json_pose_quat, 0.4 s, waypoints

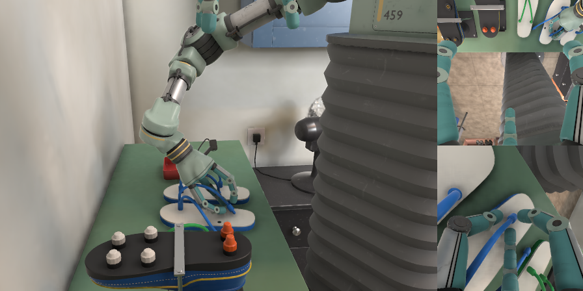R 317 -272 821, -46 45 -76, 33 89 33, 23, tips 0 -20 146, 17 10 147, -17 10 147. L 446 -81 1241, 0 0 -100, 0 -100 0, 142, tips 0 82 147, 71 -41 147, -71 -41 147. Base. Camera 774 336 1257, -55 -76 -36, -81 59 0
{"right": {"position": [0.317, -0.272, 0.821], "rotation": [0.272, -0.114, -0.932, -0.209], "gripper": 0.023, "thumb": [0.000, -0.020, 0.146], "index": [0.017, 0.010, 0.147], "middle": [-0.017, 0.010, 0.147]}, "left": {"position": [0.446, -0.081, 1.241], "rotation": [0.001, -1.000, 0.000, 0.001], "gripper": 0.142, "thumb": [0.000, 0.082, 0.147], "index": [0.071, -0.041, 0.147], "middle": [-0.071, -0.041, 0.147]}, "base": [0.000, 0.000, 0.000]}

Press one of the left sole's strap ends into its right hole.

{"right": {"position": [0.314, -0.272, 0.822], "rotation": [0.272, -0.111, -0.933, -0.208]}, "left": {"position": [0.446, -0.080, 1.242], "rotation": [0.000, -1.000, 0.000, 0.001]}}
